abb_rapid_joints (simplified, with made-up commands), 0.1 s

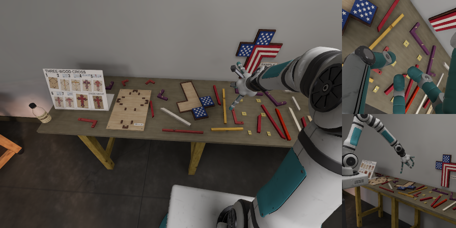R joints 7 13 119 28 8 59, 664 -54 299, 65 -1 -76, -3 -100 -1, 27, tips 0 -22 146, 110 -36 132, 13 17 147, -12 17 147, -110 -36 132. Torso joints 693. Base. Camera 15 198 872, 60 9 -80, 15 -99 0
MoveAbsJ [6.8,13.2,119.2,27.5,8.3,59.4], v10, fine, tool0;
g_MoveTo 26.9;
Set_thumb [0.0,-21.5,146.4];
Set_index [110.1,-35.7,131.6];
Set_middle [12.6,17.4,146.5];
Set_ring [-12.4,17.3,146.9];
Set_little [-110.1,-35.8,131.7];
Set_torso [693.3];
Set_base [0.0,0.0,0.0];

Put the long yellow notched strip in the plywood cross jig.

MoveAbsJ [6.7,12.9,119.1,26.3,8.7,60.7], v150, fine, tool0;
g_MoveTo 27.4;
Set_thumb [0.0,-22.0,146.8];
Set_index [113.3,-36.8,128.2];
Set_middle [12.9,17.5,146.8];
Set_ring [-12.8,17.6,147.1];
Set_little [-113.3,-36.8,128.2];
Set_torso [668.9];
